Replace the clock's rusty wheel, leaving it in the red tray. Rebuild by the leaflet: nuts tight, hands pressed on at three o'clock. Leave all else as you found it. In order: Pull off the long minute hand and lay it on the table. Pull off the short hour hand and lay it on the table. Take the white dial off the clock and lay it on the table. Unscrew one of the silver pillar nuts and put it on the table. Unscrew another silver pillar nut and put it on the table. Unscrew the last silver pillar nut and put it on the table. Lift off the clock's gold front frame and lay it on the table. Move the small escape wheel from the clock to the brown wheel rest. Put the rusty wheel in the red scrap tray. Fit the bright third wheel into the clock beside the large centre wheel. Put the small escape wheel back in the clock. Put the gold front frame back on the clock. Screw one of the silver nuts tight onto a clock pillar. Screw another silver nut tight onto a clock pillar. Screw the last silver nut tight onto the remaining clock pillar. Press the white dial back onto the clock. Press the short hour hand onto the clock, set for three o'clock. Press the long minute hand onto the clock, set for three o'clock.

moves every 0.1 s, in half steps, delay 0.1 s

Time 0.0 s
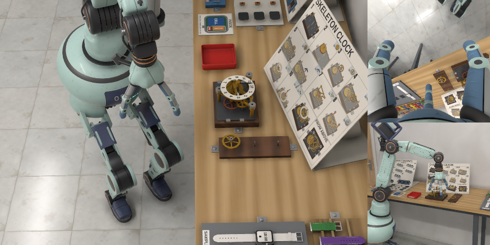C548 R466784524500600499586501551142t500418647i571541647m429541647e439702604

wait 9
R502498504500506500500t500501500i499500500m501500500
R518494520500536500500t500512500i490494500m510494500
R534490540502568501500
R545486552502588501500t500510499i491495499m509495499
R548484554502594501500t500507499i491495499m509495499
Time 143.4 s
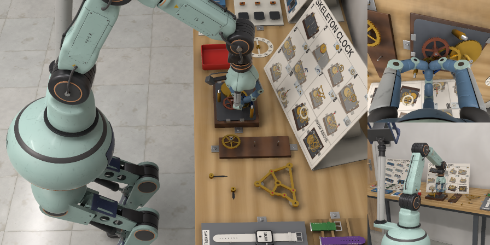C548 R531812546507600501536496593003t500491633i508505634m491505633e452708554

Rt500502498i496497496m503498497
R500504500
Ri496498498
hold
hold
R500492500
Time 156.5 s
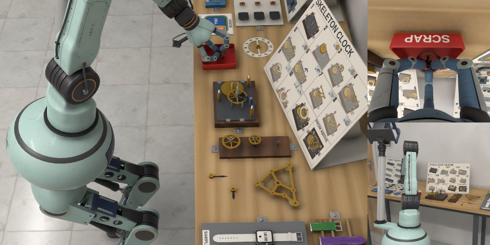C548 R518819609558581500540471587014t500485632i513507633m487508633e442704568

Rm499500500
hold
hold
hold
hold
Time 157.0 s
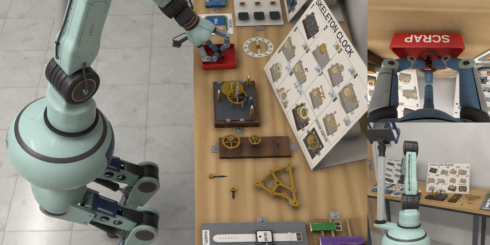C548 R518819609558581500540471587016t500484632i515508633m486508633e442704568

hold
R493490500
R486482500
R484478499
R484472499499500502500i499500500
R491442496496494507500t500502499i496498498m503498498
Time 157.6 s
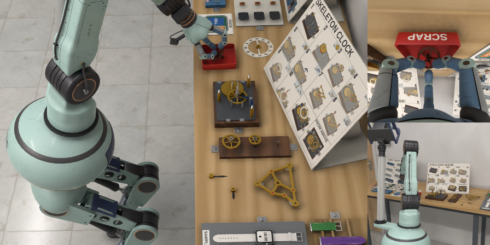C548 R515814609558582500540472587016t500484632i514508633m486508633e437702564

R499414487492486512500t500500501i499500500m501500500
R504418459490482515500t500502499i497499498m503498498
R508438431488478518500t500500501i501500501m499500501
R510464410488478518500m499500501
R509486397489478517500i501500501
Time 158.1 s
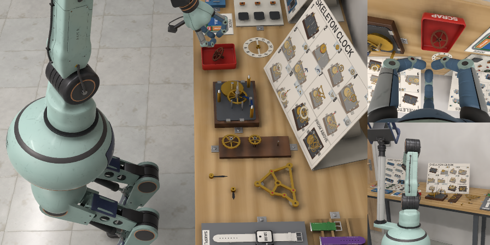C548 R515797598548588501529483594013t500485632i512507632m488507632e424698554

R508496392489476517500
R508500392489476517500
R510500393489478517500
R510500393489478517500
R511500391492476516500
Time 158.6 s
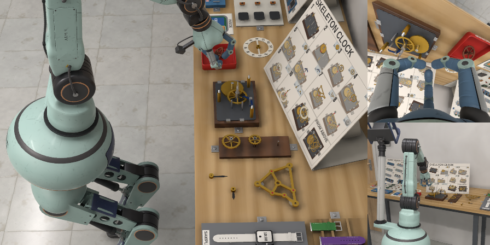C548 R517796568533594501509495599014t500485633i513507633m487507633e421698556

R509500390492476516500
R509502390490476518500
R509502390492476519500
R509502390493476517500
R510504393494476515500
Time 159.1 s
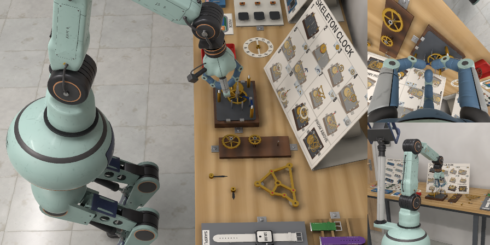C548 R519796538518598501486501599014t500485633i513507633m487507633e433700555

R507518396493476517500
R509538405493476517500
R507560437495478514500
R502572468497482512500
R501550488497490508500
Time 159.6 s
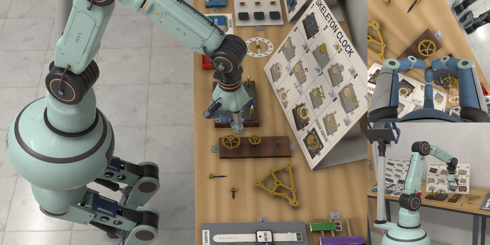C548 R521807515502600500464500593014t500485633i513507633m487507633e449707547

hold
R498502499
hold
hold
hold
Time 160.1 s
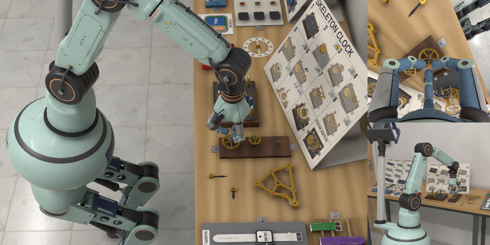C548 R521809514501600500462501593014t500485633i513507633m487507633e451707547

R500512500
R500522500
R500526500
R500524500
R499522502
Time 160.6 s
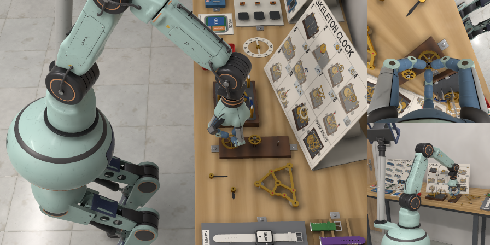C548 R521815514501600500462501593014t500485633i513507633m487507633e453709546

R499520502
R500512500
hold
hold
Rt500505500i496498500m504498500
hold
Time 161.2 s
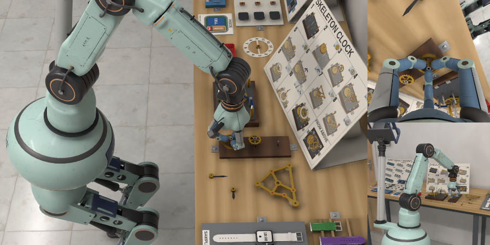C548 R521817514501600500463501593012t500486633i512507633m487507633e454709545

Rt500505500i496498500m505498500
Rt500505500i495497500m505497500
Rt500501499i498499498m502499498
Rt500502497i495497496m504497496
Rm504497495
Ri496498497
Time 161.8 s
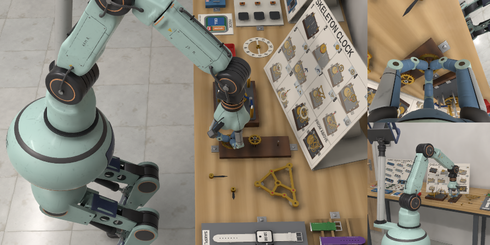C548 R521817514501600500463501593005t500490632i509505633m491505633e454709545

Rm504498497
hold
hold
R500488500
R500478500
R500474500
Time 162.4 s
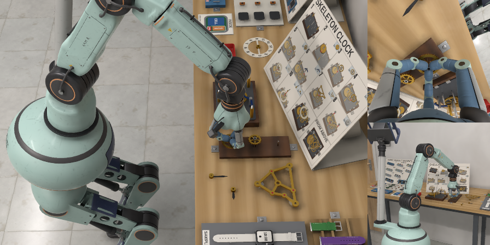C548 R521815514501600500463501593005t500490632i509505632m491505632e453708546

R500472500
R500452500500504500500
R499432504500510500500
R502424523500514500500
R504430544502516501500
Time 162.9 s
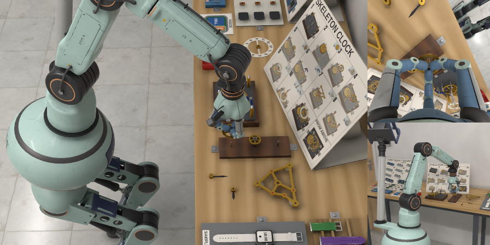C548 R521802515501600499467501595005t500490632i509505632m491505632e447705549

R506456569501518503500
R507484587499518502500
R508498595500518500500
R507504594502518501500i497497497m503498498
R507520579502516501500
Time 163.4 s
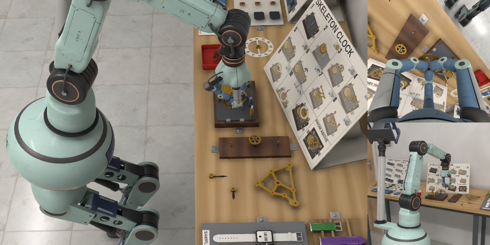C548 R522795537501600499484501599005t500490632i509505632m491505632e442703554

R506536562503514499500
R504538534503508499500
R500532510500504500500
R499520502
hold
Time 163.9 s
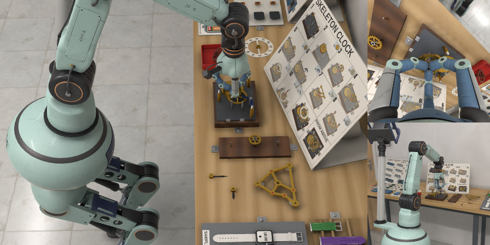C548 R523803548500600499493501600005t500490632i509504632m491505632e445704555

hold
hold
R501504498
R501508498
R500508500
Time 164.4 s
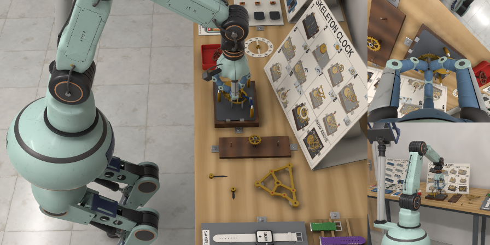C548 R523804548500600499493501600005t500490632i509504632m491505632e446705555

R500504500
R500504500
R500504500
hold
hold
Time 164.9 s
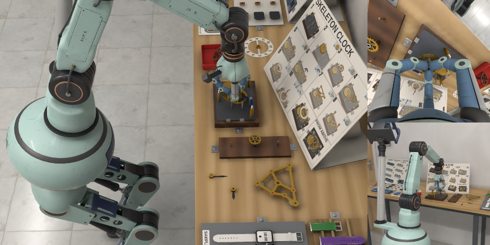C548 R523805548501600499493501600005t500490632i509504632m491505632e446705555

R500508500
R500518500
R500520500
R500518500
R498518499
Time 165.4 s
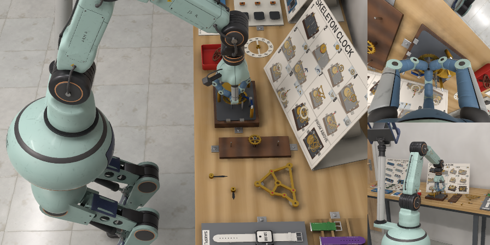C548 R523809548500600499493501600005t500490632i509504632m491505632e448705555

R498520499
R500518500
R500516500
R500510500t500503498i496499498m502497498
hold
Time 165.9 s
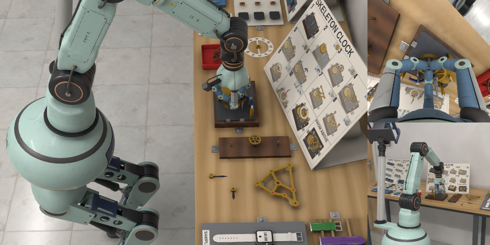C548 R523814548500600499493501600005t500490632i509505632m491505632e450706555

hold
hold
Rt500501499i498499499m502499499
Rt500500501i500499500m501500500
Rt500498500i502501500m498501500
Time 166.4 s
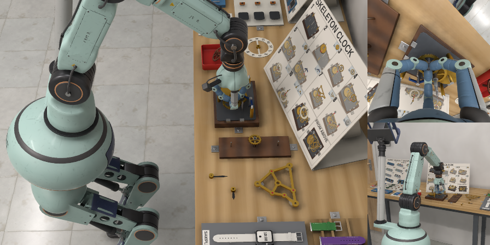C548 R523814548501600499493501600006t500489633i509505632m490505633e450706555

Rt500497500i503502500m497502500
hold
Ri502501500
Rt500499500
Rt500499500m500501500
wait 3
Ri501500500
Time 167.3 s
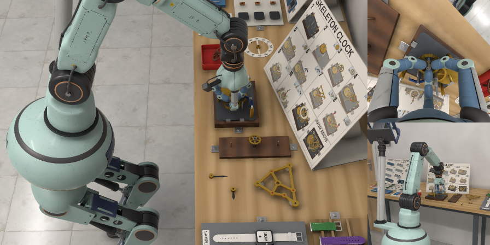C548 R523814548501600499493501600013t500485632i513507632m487507632e450706555

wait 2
R500466500
R501430498
R502420489501504498500
R510432475501510498500
R524458446501518498500
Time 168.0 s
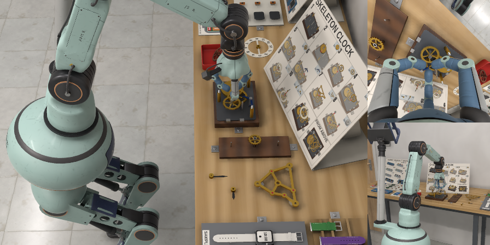C548 R525797544502600500498500600013t500485632i513507632m487507632e444704555

R535482420501524498500
R538496408502526497500
R537504409502528497500
R536520415502528497500
R532540425501526496500
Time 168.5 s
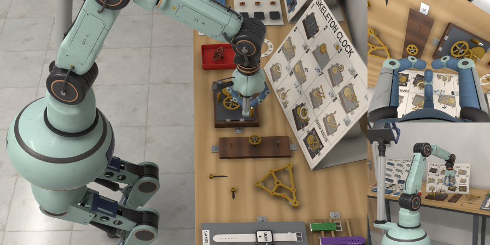C548 R534797522504600502521497598013t500485632i513507632m487507632e454709548

R521560447501524496500
R510566475499520497500
R503544492499512497500
hold
hold
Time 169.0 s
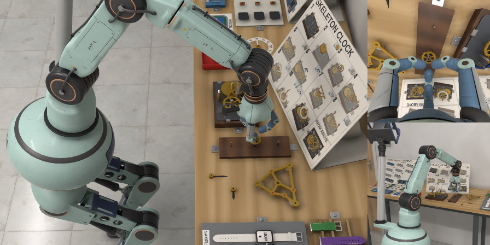C548 R537809514507600502536496593013t500485632i513507632m487507632e460713543

R499500502500500500500
hold
hold
R498514499
R498526499
R501528498
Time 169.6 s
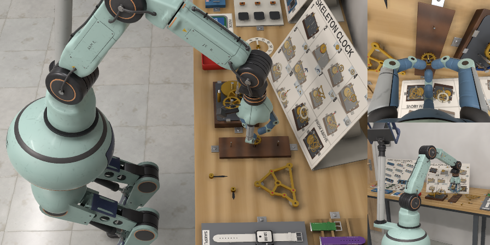C548 R537812514507600502536496593013t500485632i513507632m487507632e461714543

R500524500
R499514502
R500504500
hold
Rt500505500i496498500m504498500
hold
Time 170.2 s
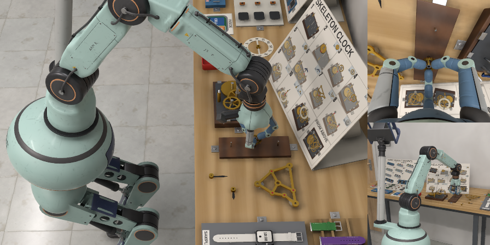C548 R537816514507600502536496593012t500486632i513507632m488507633e462714543

Ri496498500m504498500
Rt500504500i496498500m504498500
Rt500504500i496498500m504498500
Rt500502500i500501500m501500500
Rt500501498i497498497m503498497
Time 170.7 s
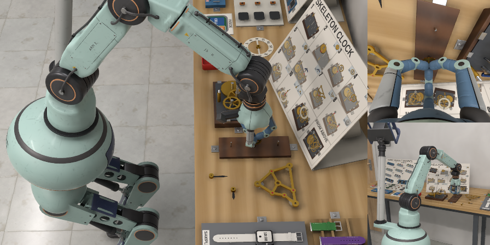C548 R537815514507600502536496593003t500492633i509505633m491505634e462714543

Rm504497496
Rt500501498
Rm503498498
hold
R500496500
R500484500
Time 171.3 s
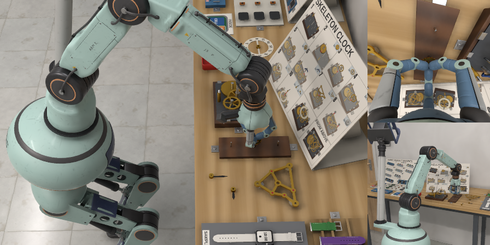C548 R537815514507600502536496593003t500491632i509504632m491505633e462714543

R500476500
R500474500
R500460500
R501434503
R494424523
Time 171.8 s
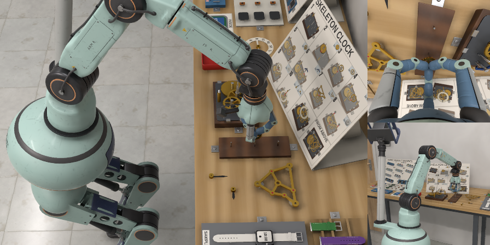C548 R537806514507600502536496593003t500491632i509504632m491505633e458712544

R490434554
R485456579
R481482596
R480500600
R481512596
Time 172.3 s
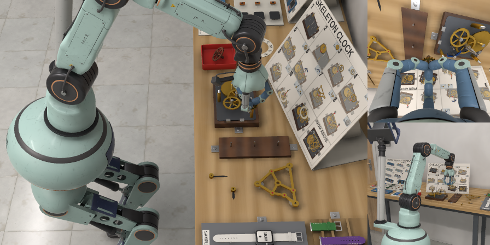C548 R533794533507600501536496593003t500491632i509504632m491505633e448706552

R485522572
R493530536
R499528512
hold
hold
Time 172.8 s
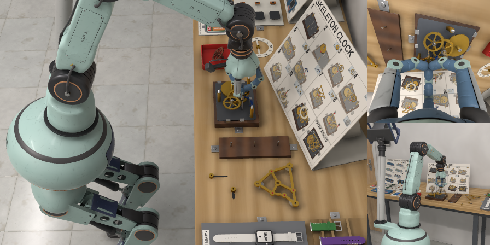C548 R531800546507600502536496593003t500491632i509504632m491505633e447705554

R498500499
hold
hold
hold
R501506498
R503512499
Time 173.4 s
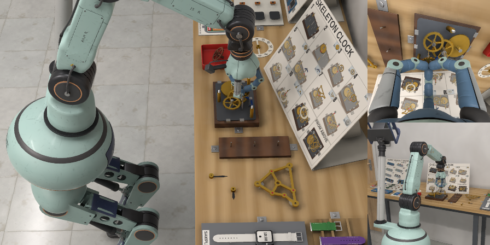C548 R531801546507600502536496593003t500491632i509504632m491505633e448705554

R502512501
R500508500
R498504499
R500504500
hold
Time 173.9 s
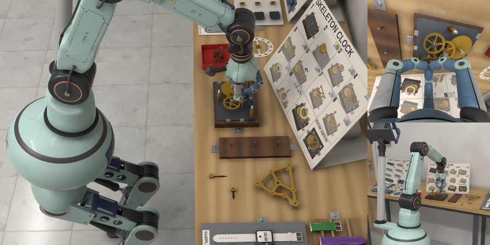C548 R531803546507600502536496593003t500491632i509504632m491505633e449706554

hold
hold
R500508500
R500516500
R500520500
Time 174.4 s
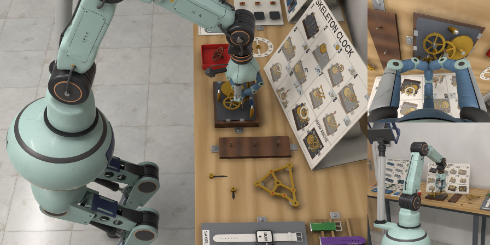C548 R531805546507600502536496593003t500491632i509504632m491505633e449706554

R500520500
R500518500
R498518499
R500518500
R500518500
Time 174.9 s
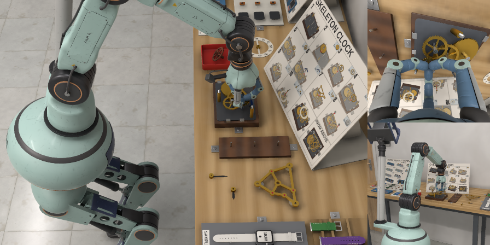C548 R531810546507600502536496593003t500491632i509504632m492505633e451707554

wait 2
R500500500
hold
Rt500502499i498499499
Rt500501500i499500500m501500500
Rt500499500i501501500m499501500
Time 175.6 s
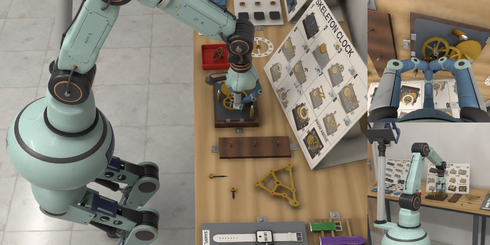C548 R531812546507600502536496593003t500491632i509504632m492505633e452707554

Rt500496500i503502500m497502500
Rt500495500i504502500m495502500
Rt500496500m496502500
Ri502501500
Rt500499500i501501500
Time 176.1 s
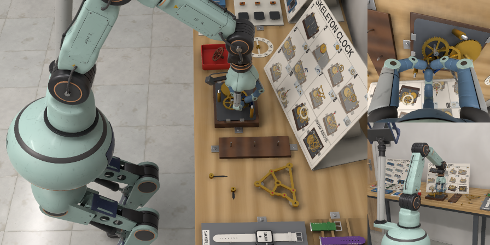C548 R531812546507600502536496593013t500486632i513507633m487507633e452707554

hold
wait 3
R500470500
R500440500499500502500
R501426496499498502500
R505428486499494502500
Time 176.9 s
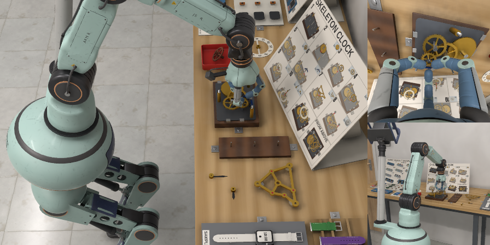C548 R531803546506600502535496593014t500485632i513507633m487507633e448706554

R514444458498490506500
R522468432497490508500
R525488423498490506500
R522498432498490506500
R512500460
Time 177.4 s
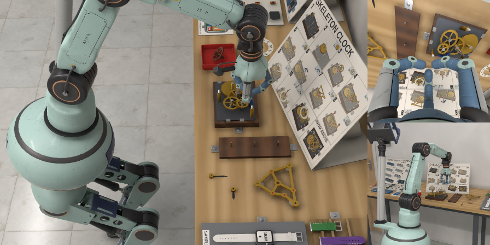C548 R535792531502600501527499596014t500485632i513507633m487507633e454709550

hold
R498500499
hold
hold
Rt500492506i507504506m493504506
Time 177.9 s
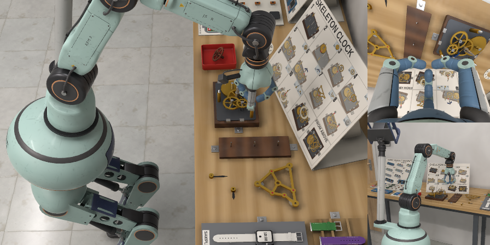C548 R536792527500600500526500597014t500485633i513507633m487507633e455709549

Rt500475514i525515515m475515515
Rt500452516i543525516m457525516
Rt500447508i545526508m455526508
Rt500462501i536521499m464521499
Rt500478497
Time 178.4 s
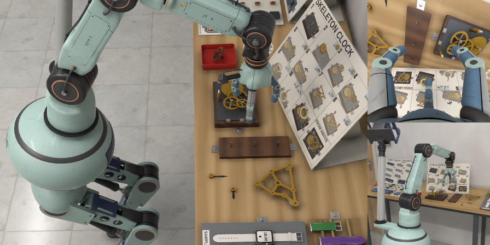C548 R536792528500600500526500597128t500428649i562536649m438536649e455709549

hold
hold
hold
R512500460t500505500i495497500m505497500
R526500419t500513500i490494500m511494500
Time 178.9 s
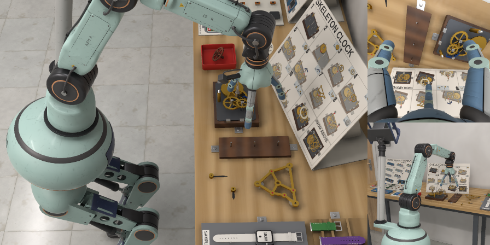C548 R537792524501600500526500597142t500420647i570540647m430540647e456710548

R531502400i490494500
R528502401t500509499i491495499m508495499
R528500401t500505499i491495499m509495499
R528502401t500505500i490494500m509495500
R529512404t500505500i495497500m508495500
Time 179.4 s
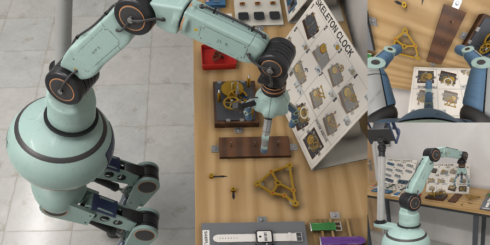C548 R545792497500600500526500597110t500435647i554531646m446531647e468721535

R527524410t500507500i495497500m504497500
R520552431t500508500m503498500
R514578458t500499500i494497500m505498500
R505586482t500501500i499499500m501500500
R501576496
